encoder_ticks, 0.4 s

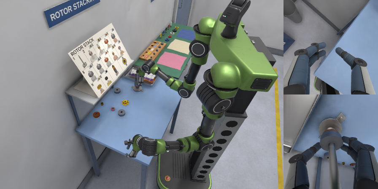R joints 27 -2 113 -10 -70 -137, 492 -411 76, 28 16 -95, -45 89 2, 48, tips 0 -32 144, 12 35 147, -12 32 146. L joints 23 -13 125 50 -90 82, 464 262 107, 47 0 -88, 23 -97 12, 24, tips 0 21 146, 12 -20 147, -12 -20 146. Torso joints 638. Base. Camera 351 830 1153, 6 -71 -70, -99 -10 2
2360,2022,3333,1931,1257,491,48,0,-32,144,12,35,147,-12,32,146,2305,1898,3466,2617,1022,2986,24,0,21,146,12,-20,147,-12,-20,146,638,0,0,2048

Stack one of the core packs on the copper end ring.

2359,2022,3333,1931,1256,492,59,0,-37,145,12,40,147,-12,38,146,2305,1898,3466,2617,1022,2986,24,0,21,146,12,-20,147,-12,-19,146,638,0,0,2048
